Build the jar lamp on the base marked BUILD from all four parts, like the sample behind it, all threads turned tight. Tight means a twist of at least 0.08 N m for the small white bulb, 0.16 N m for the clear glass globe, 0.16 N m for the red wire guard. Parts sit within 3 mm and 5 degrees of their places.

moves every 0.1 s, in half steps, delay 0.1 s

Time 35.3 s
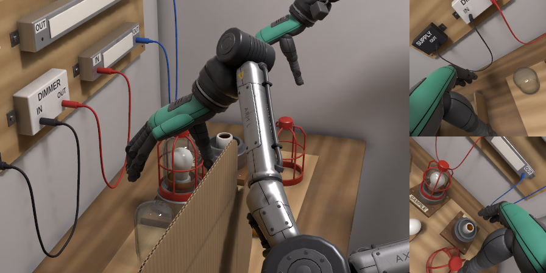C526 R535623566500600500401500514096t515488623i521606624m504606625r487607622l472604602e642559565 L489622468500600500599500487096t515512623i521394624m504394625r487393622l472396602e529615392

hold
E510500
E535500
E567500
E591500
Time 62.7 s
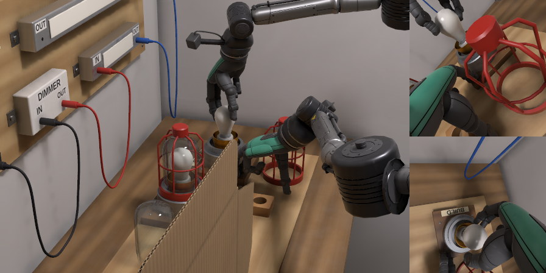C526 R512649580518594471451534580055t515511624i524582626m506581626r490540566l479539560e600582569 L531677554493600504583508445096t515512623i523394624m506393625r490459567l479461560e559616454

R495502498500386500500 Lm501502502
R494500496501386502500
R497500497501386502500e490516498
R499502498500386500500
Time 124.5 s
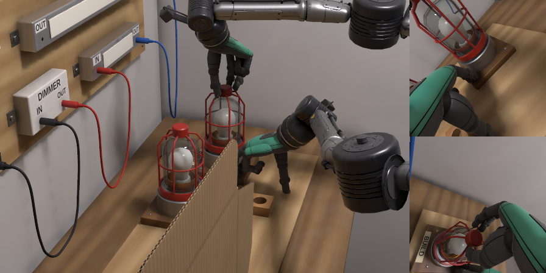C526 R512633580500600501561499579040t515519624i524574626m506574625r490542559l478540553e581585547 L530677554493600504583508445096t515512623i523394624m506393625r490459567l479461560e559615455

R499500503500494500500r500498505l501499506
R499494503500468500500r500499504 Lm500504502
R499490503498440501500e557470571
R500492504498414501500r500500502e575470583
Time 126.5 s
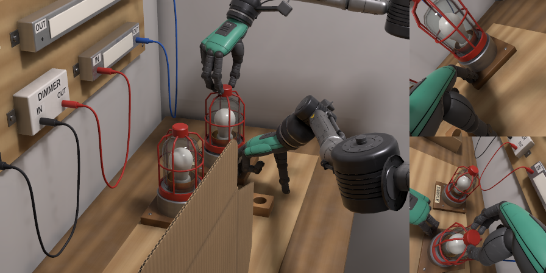C526 R512632580500600500427500431026t515525625i524566626m506566626r490540566l479539559e605591573 L530676555493600504583508445096t515512623i523394624m507394625r490459567l479461560e559615455

R502506504501574497500t501508498i499497499m500498499r500500499
R502506504502590499500t503516495i498492497m500493496r500500497l500500498
R499504503500594500500t503523493i498487496m500489495l501500497 Lm500504502
R499504503498594501500r500500497e531476511
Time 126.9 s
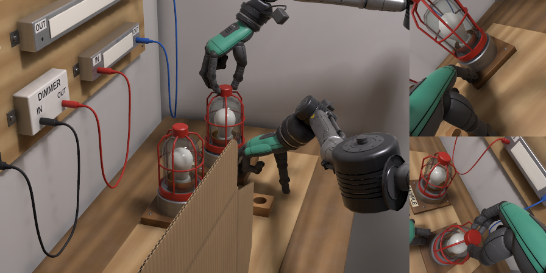C526 R512632580501600500402501480024t515527624i524567625m506566625r490540564l479539558e616590578 L530676554493600504583508445096t515512623i523394624m507394625r490459567l479461560e559615455

R498502501501592502500t503520494r500500497l501501497
R498502501500596500500
R496504502500602500500r500500497l500500498
R496504502500608500500l500500498
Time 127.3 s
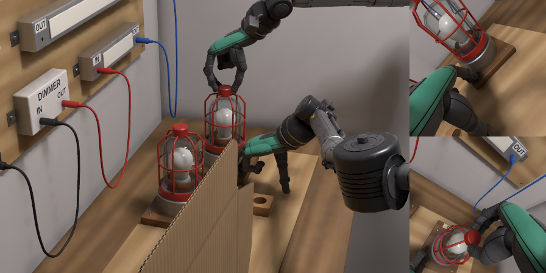C526 R512632580500600499413501549023t515527624i524566625m506565625r490540561l479539555e619585579 L530676554493600504583508445096t515512623i523394624m506393625r490459567l479461560e560615455

R497504503500612500500r500501497l500500498e426484464
R497504503499614498500 Lm500505501
R497504503499614498500i498489497r500501498l500501498e409492439
R495504504499614498500
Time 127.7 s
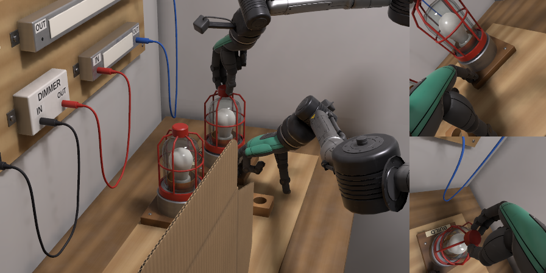C526 R512632580499600499478501597023t514527624i524565625m506565625r490541558l479539553e605583572 L530677554493600504583508445096t515512623i523394624m506393625r490459567l479461560e559615455

R497504503499612498500t504520494i498491497m500492497
R498504501499594498500t503510498i499496499m500497499l500500501
R496504502499572498500t501500500i500501500m500501500r500500501l500499501
R497504503499544498500t501499500i500501500m500501500 Lm500506502
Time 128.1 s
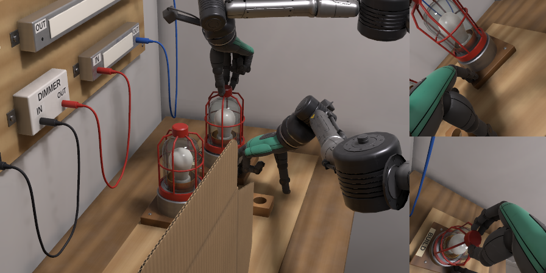C526 R512632580499600500550500587025t513526624i524565625m506565625r490541557l478540552e586584556 L530677554493600504583508445096t515512623i523394624m506393625r490459567l479461560e560615455

Rt502499500i500502500m500502500
Rt502499500i500503500m500502500
Rt501497500i500504500m500504500
R498504501t501494500i500507500m500507500r500500502l501500502 Lm500506502
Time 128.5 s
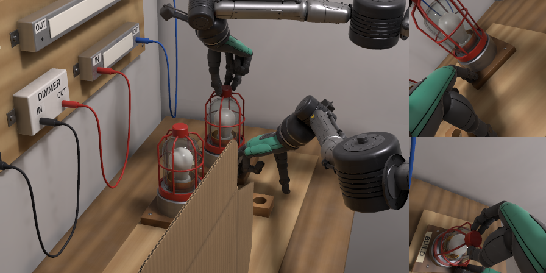C526 R512632581499600500561500579029t514523624i524567625m506567625r490541558l478539552e581586548 L530677555493600504583508445096t515512623i523394624m506393625r490459567l479461560e560615455

Rt501494500l501500505
Rt501498500i500504500m500504500r500499506
R499504498l500499503 Lm500506503
R499504498500502500500r500499504l500500502
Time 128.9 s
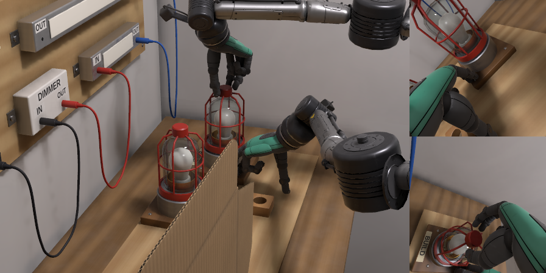C526 R512633580499600500561500579041t515518624i524574625m506574625r490540562l479539557e581586548 L530677555493600504583508445096t515512623i523394624m506393625r490459567l479461560e560615455

Rl500500502
Rr500500502
hold
R497500503500490500500
R497494503500464500500e533482547 Lm501506501
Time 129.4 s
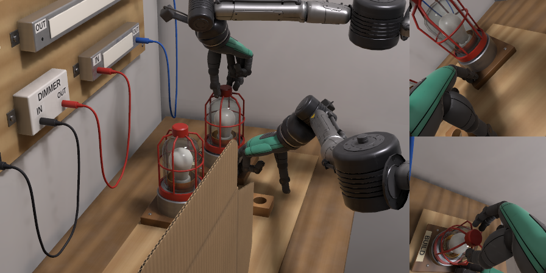C526 R512633580499600500561500579041t515519624i524575625m506575625r491540566l479539559e581586548 L530676555493600504583508445096t515512623i523394624m506393626r490459567l479461560e560615455

R499490503500436500500
R502494504500410500500
R502498504498392501500
R500500500498386501500e596492576
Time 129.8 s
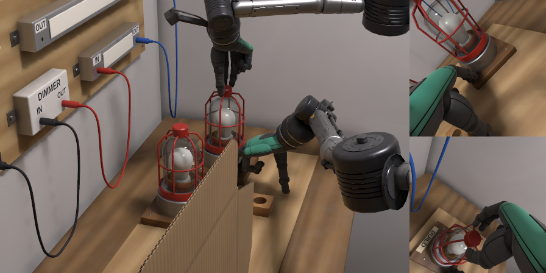C526 R512632580500600500521500598041t515519624i524575625m506575625r491540566l479539559e592583562 L530676555493600504583508445096t515512623i523394624m507394625r490459567l479461560e560615455

R497500499500384500500 Lm500506502
R497500499500384500500
R496500502500386500500e573512538
R497500503498392501500
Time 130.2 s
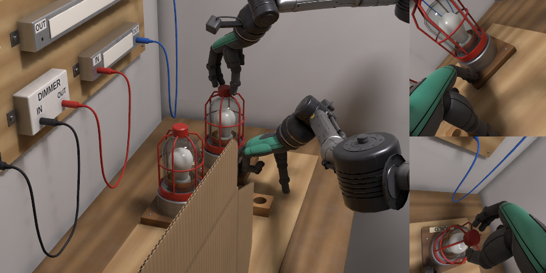C526 R512632580501600500439501579041t515519624i524575625m506575625r491540566l479539559e612583576 L530676555493600504583508445096t515512623i523394624m507393625r490459567l479461560e560615455

R497500503498398501500
R495498504499402503500
R495500504499406503500
R495502504498408501500
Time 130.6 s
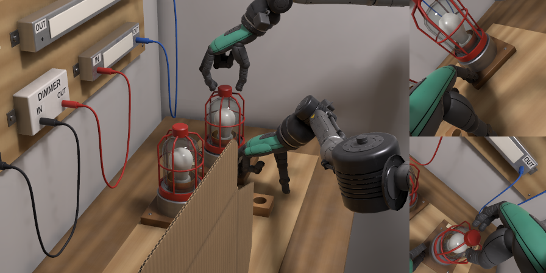C526 R512631580501600501401501513041t515519624i524575625m506575625r491540566l479539559e620587580 L530676555493600504583508445096t515512623i523394624m506393625r490459567l479461560e559615455

R497506503498406501500
R496508502498406501500t500503500i500498500m500497500
R496508502500418500500t500508500i500492500m500492500
R496506502501442502500t500512500i500488500m500488500
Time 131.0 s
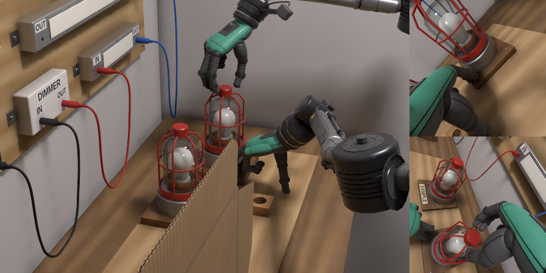C526 R512632580501600500416501446040t515519624i524574625m506574625r491540566l479539559e611591576 L530676555493600504583508445096t515512623i523394624m506393625r490459567l479461560e559615455

R498506501500494500500t500508500i500492500m500493500
R499504503500546500500t500504499i499500499m500499499r500500499 Lm500506501
R500506504500578500500t502514496i499498498m500497497r500500497l500501498
R502506504500592500500t504521493i499493497m500492496l501500497
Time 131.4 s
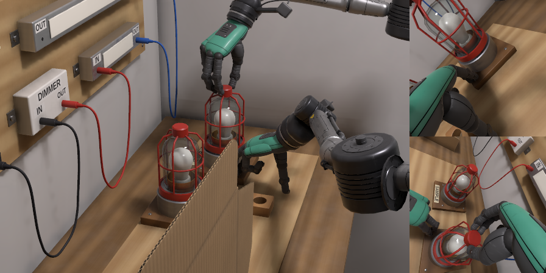C526 R512633580500600500420500439027t514525625i524567625m506567626r491540566l479539559e608592575 L530676555493600504583508445096t515512623i523394624m507394625r490459567l479461560e559615455

R498502501500594500500i499490498r500500497l501500497 Lm500506502
R497502499498592501500t503519494i498488497m500489496r500500497l501500498e533478512
R497502499498594501500l500500498
R497502499499598498500m499490497r500500497l500500498
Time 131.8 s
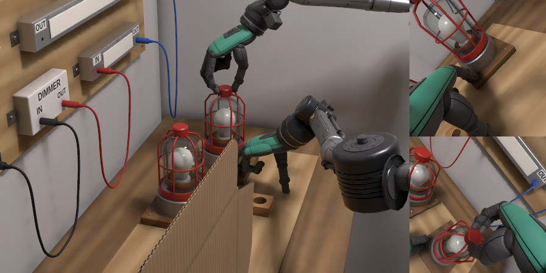C526 R512633580500600500400500504024t514528624i524567625m506566624r491540562l479539556e620589580 L530677555493600504583508445096t515512623i523394624m506393625r490459567l479461560e559615455

R496502500499600498500l500500498
R496504502499606498500r499500497l500501498e444482476 Lm500507502
R496504502499614498500
R496504502499616498500
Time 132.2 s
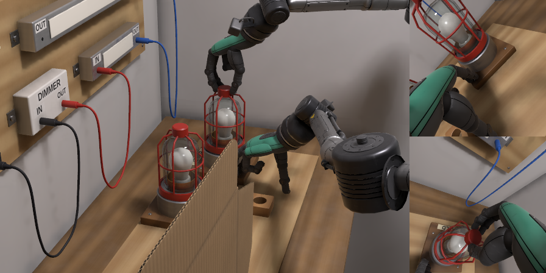C526 R512633580500600499430501571024t514528624i524567625m506566625r491540559l479540553e614586577 L530677555493600504583508445096t515512623i523394624m506393625r490459567l479461560e559615455

R497504503501616497500t504521494r500501499l500501498e409492439
R497504503501616497500
R497504503499614498500t504519494i499492498m500493497 Lm500508503
R498504501499598498500t502509498i500497499m500497499l500500501
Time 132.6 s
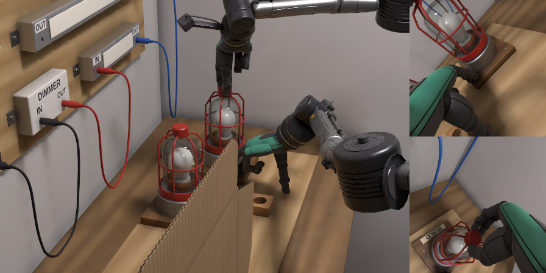C526 R512633580499600500508500600024t514527624i523566625m506565625r490540557l478541551e596584565 L530676554493600504583508445096t515512623i523394624m507393625r490459567l479461560e560615455

R498504501498574496500t501500500i500501500m500501500r500499501
R499504503498544496500t501499500i500502500m500501500
R499504503499518498500t501499500i500502500m500502500 Lm500508502
R500504500t501499500i500503500m500502500
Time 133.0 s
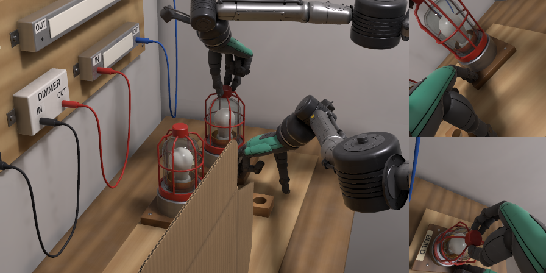C526 R512633580499600500559500580027t513525624i524567625m505567625r490540558l478541552e582587549 L530676555493600504583508445096t515512623i523394624m506393626r490459567l479461560e560615455

Rt501497500i500504500m500504500 Lm500508501
Rt502494500i500505500m500506500r500500502l501498503
Rm501506500r500500505l500499503
Rt501497500i500503500r500501505l500500503
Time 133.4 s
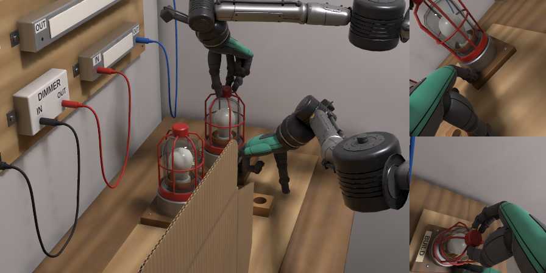C526 R512633580500600500561500579035t514522624i524571625m506571625r490540559l478540553e581587549 L530676555493600504583508445096t515512623i523394624m506394625r490459567l479461560e560615455

R498496501500480500500r500500503l500500503
R499490503500450500500r500500502l500500503e542484562
R500490504498420501500r500500502e569478584 Lm499507502
R501498502498398501500e584484588
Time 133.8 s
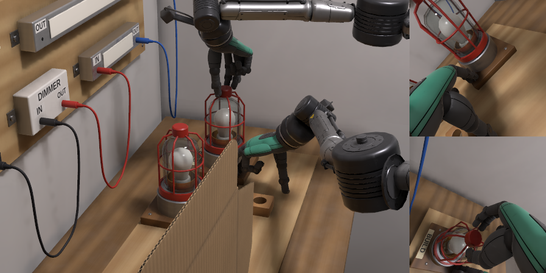C526 R512632580500600501546500589041t515519624i524574625m506575625r490540564l478540557e586586555 L530676555493600504583508445096t515512623i523394624m507394625r490459567l479461560e560615455

R501500502500386500500r500500502l501499502
R500500500500382500500r500500501
R497500499498382501500e594506557
R498500501498384501500
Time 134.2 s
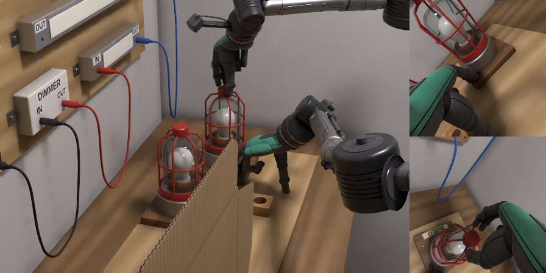C526 R512632581500600500466500594041t515518624i524574625m507575625r490540566l479539560e605584572 L530676555493600504583508445096t515512623i523394624m506393625r490459567l479461560e559615455

R498498501500388500500 Lm500507502
R498500501499396503500
R497500503499402503500
R495500504498404501500e503512501
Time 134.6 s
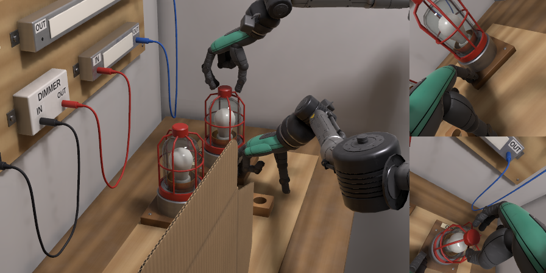C526 R513632580501600500407501538041t515518624i524574625m507575625r490540566l479539560e619587579 L530676555493600504583508445096t515512623i523394624m506393625r490459567l479461560e559615455

R495502504498406501500
R494504502498406501500 Lm500508502
R496508502500404500500
R496508502499408503500t500505500i500497500m500496500
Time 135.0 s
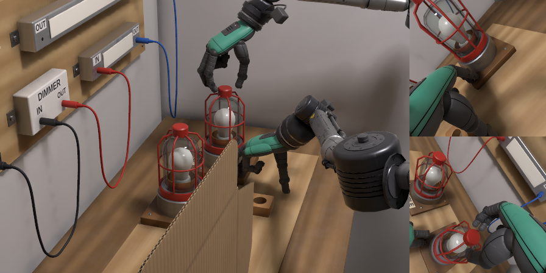C526 R513632580501600500405501468041t515518624i524574625m507575625r490540566l479539560e616590578 L530676555493600504583508445096t515512623i523394624m506393625r490459567l479461560e560615455

R496508502499424503500t500510500i500491500m500490500
R496506502500460500500t500511500i500490500m500489500
R498504501502516499500t500509500i500490500m500494500e519494514
R502502504502562499500t500504499i499501500m500500499l500500499 Lm500507502
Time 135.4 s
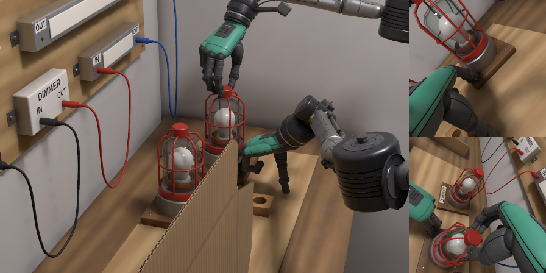C526 R512633580500600499434500425027t515525624i524568625m507567625r490540566l479539560e602592570 L530676555493600504583508445096t515512623i523394624m506394625r490459567l479461560e560615455

R503504503500586500500t502513496i499499499m499498498r500500498l500500498
R500506504498596501500t504520493i498494497m499492496r500500497l501500497
R498504501498596501500i499491497m499490496r500500497
R497502499500594500500t503519494i499488497m500488496r500500497l501501497
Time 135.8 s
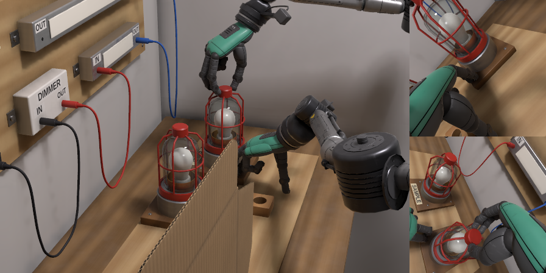C526 R512633581501600500404501473025t514528624i524568625m506568625r490540564l479539558e617591579 L530676555493600504583508445096t515512623i523394624m506393625r490459567l479461560e559615455

R496502500500596500500r500500497e507478501
R496502502500598500500m500489497r500500497l500500498
R498504501499600498500r500500497l500500498
R496504502499608498500e443484474
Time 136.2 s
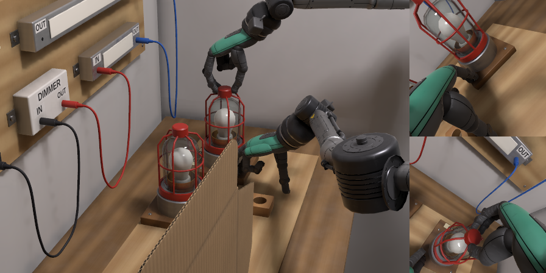C526 R512633580500600500410500543024t514528624i524567625m506566624r490540561l479540555e619587579 L530676555493600504583508445096t515512623i523394624m506393625r490459567l479461560e559615455

R496504502499614498500t503520494r500501498l500501498
R496504502501618497500e410488447
R496504502501618497500
R497504503501616497500i498491498m500491497r499501498l500501499 Lm500509502
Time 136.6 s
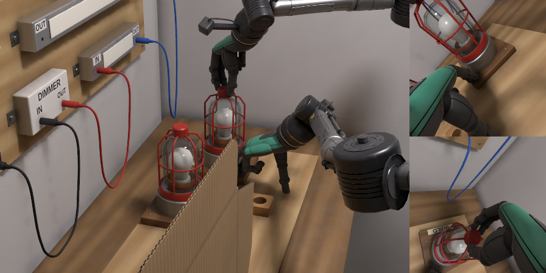C526 R512633580499600499471501596024t514527624i524566625m506566625r491540558l479540553e605584572 L530676555493600504583508445096t515512623i523394624m506393625r490459567l479461560e560615455

R497504503499612498500t503517496i498494499m500493498r500501499e407508411
R497504503499592498500t502506499i500498500m500498500
R497506503499568498500t501500500i501501500m500501500r500499501l500499501
R499506503499538498500t502499500i501502500m500501500r500499501
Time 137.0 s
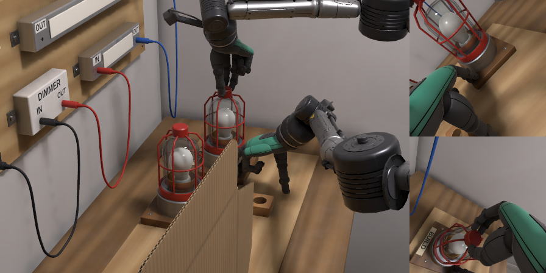C526 R512633580499600500547500588025t513526624i524566625m506566625r491541557l478541552e586585555 L530676554493600504583508445096t515512623i523394624m507393625r490459567l479461560e560615455

Rt502499500i500503500m500502500
Rt502499500i500503500m500502500
Rt501495500i500506500m500506500r500500501l501500501
Rt502495500m500506500r500500502l500500503
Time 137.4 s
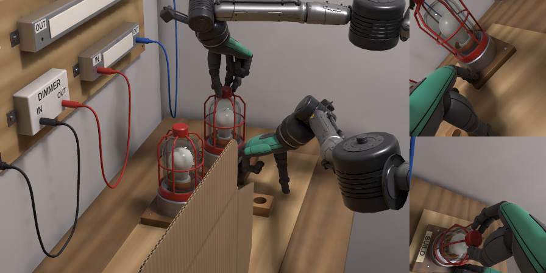C526 R512634581499600500561500579030t513523624i524569625m506568625r491540558l478540553e581587548 L530676555493600504583508445096t515512623i523394624m506394625r490459567l479461560e560615455

Rm500505500r500501505
R500500500i499502500r500500504l500500503
Rr500499503l500500503
Rr499500502l500500502
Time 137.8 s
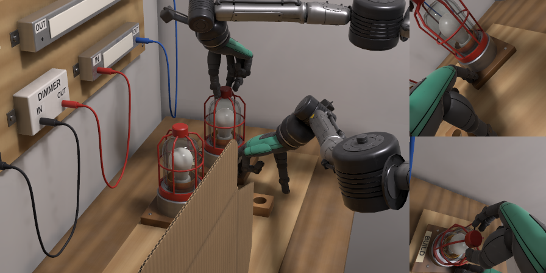C526 R512634580500600500561500579041t515518624i524574625m506574625r491540562l478540556e581587549 L530676555493600504583508445096t515512623i523394624m507394625r490459567l479461560e560615455

Rr499500502l500500502
Rt500501500r500500502
Rr500500502
R496496502500486500500l501499501
R498492501500458500500
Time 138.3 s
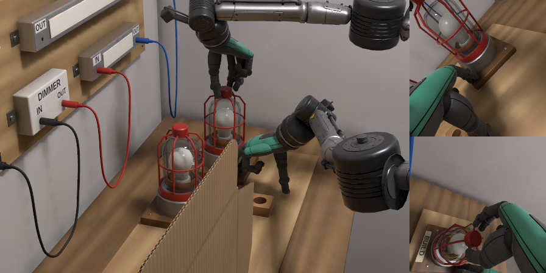C526 R512633580500600500561500579041t515519624i523575625m506575625r490540565l478540559e581587549 L530676555493600504583508445096t515512623i523394624m506394625r490459567l479461560e560615455

R501490502500430500500 Lm499508503
R502496504500408500500e582480584
R499498503500394500500
R498502501497390499500
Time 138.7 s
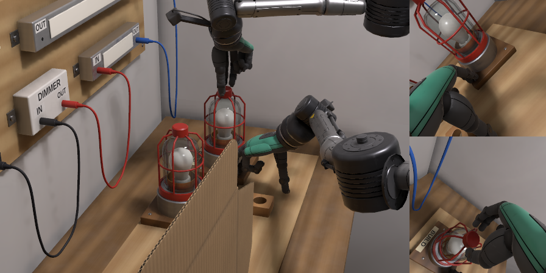C526 R512632581500600500527500596041t515519624i523575625m506575625r490540566l479539559e593584563 L530676555493600504583508445096t515512623i523394624m506394626r490459567l479461560e560615455

R497502499498390501500
R497500499498390501500e581506548
R498500501500390500500 Lm500509501
R499502503501392502500
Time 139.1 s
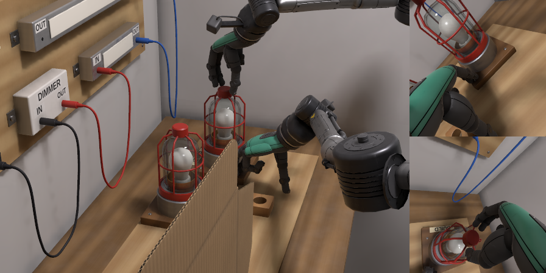C526 R512632580501600500439501579041t515519624i523575625m506575625r490540566l479539560e612584576 L530676555493600504583508445096t515512623i523394624m506393626r490459567l479461560e560615455

R497500503499398503500
R497500503498404501500
R497500503498406501500
R494504502498406501500e476512491 Lm500508502
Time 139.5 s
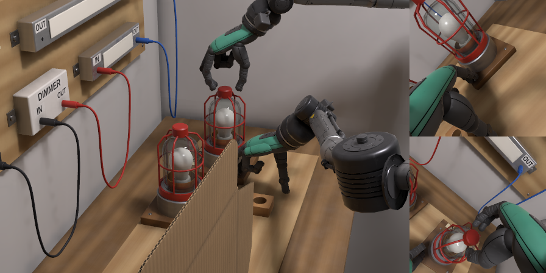C526 R513632580501600501401501514041t515519624i523575625m506575625r490540566l479539560e620588580 L530676555493600504583508445096t515512623i523394624m506394625r490459567l479461560e559615455

R494508502498406501500t500501500m500499500
R496508502498416501500t500507500i500494500m500494500
R497508499498432501500t500512500i500489500m500488500
R498504501501478502500t500511500i500489500m500489500
